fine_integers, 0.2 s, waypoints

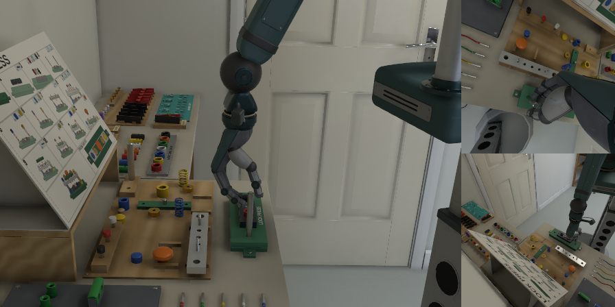R 97 454 106, -39 -46 -80, 51 61 -60, 19, tips 15 29 124, 25 65 125, 6 61 124. Base. Camera -768 759 558, 89 -27 -37, -28 -96 3
9717,45365,10604,-9559,-26199,8781,1907,1519,2919,12435,2458,6514,12530,591,6138,12396,0,0,0

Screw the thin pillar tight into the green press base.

9734,45572,10492,-9570,-26185,8808,2806,1519,2819,12435,2358,6814,12530,661,7271,12591,21,0,-4
